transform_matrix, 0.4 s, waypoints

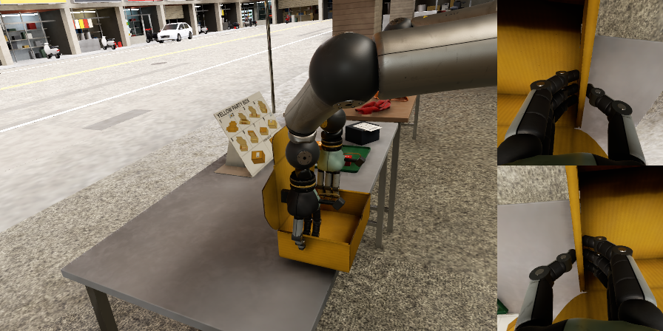R 552 -122 92, 1 0 -100, 0 100 0, 5, tips 0 -12 145, 23 11 146, 0 11 147, -23 11 146. L 553 137 89, 2 3 -100, 0 100 3, 5, tips 0 13 145, 23 -9 147, 0 -9 147, -23 -9 147. Base. Camera 297 830 614, 45 -80 -39, -89 -45 -9
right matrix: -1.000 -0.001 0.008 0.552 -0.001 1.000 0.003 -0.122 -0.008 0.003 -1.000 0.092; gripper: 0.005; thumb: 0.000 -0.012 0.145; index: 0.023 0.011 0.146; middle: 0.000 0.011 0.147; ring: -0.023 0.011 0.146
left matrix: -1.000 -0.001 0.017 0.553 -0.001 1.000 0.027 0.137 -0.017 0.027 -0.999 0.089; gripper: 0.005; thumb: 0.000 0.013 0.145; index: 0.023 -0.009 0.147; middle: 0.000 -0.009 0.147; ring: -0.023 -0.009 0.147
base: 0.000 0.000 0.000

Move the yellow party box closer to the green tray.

right matrix: -1.000 -0.001 0.009 0.551 -0.001 1.000 -0.001 -0.120 -0.009 -0.001 -1.000 0.093; gripper: 0.000; thumb: 0.000 0.002 0.139; index: 0.023 0.004 0.144; middle: 0.000 0.003 0.143; ring: -0.023 0.003 0.143
left matrix: -1.000 -0.003 0.018 0.552 -0.002 1.000 0.026 0.139 -0.018 0.026 -0.999 0.089; gripper: 0.000; thumb: 0.000 -0.001 0.138; index: 0.023 0.000 0.143; middle: 0.000 -0.002 0.144; ring: -0.023 0.000 0.143
base: 0.019 -0.022 0.000
